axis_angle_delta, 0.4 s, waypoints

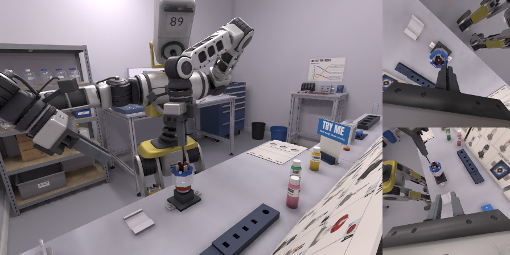R 411 -331 222, 0 71 -71, 100 0 0, 22. L 348 -109 186, 0 0 -100, -60 80 0, 3. Base. Camera 860 -354 394, -84 45 -28, 48 87 -4

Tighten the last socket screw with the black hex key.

right position: 0.0 0.0 0.0; rotation: 0.97 0.03 0.24 0.1
left position: 0.0 0.0 -0.4; rotation: 0.00 0.00 -1.00 24.8; gripper: 0.0
base: 0.0 0.0 0.0
